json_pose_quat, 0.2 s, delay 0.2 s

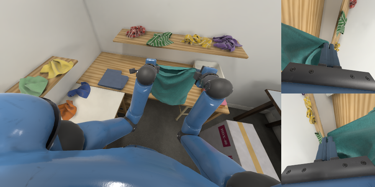R 570 -200 1243, 90 0 -44, -44 4 -90, 4. L 570 62 1244, 90 -1 -44, 44 3 90, 2. Base. Camera 100 17 1611, 56 14 -82, 24 -97 0
{"right": {"position": [0.570, -0.200, 1.243], "rotation": [0.380, -0.591, 0.611, -0.365], "gripper": 0.004}, "left": {"position": [0.570, 0.062, 1.244], "rotation": [0.381, 0.592, 0.609, 0.366], "gripper": 0.002}, "base": [0.000, 0.000, 0.000]}

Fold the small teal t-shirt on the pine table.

{"right": {"position": [0.571, -0.209, 1.202], "rotation": [0.364, -0.600, 0.620, -0.351]}, "left": {"position": [0.571, 0.053, 1.202], "rotation": [0.366, 0.600, 0.619, 0.351], "gripper": 0.003}}
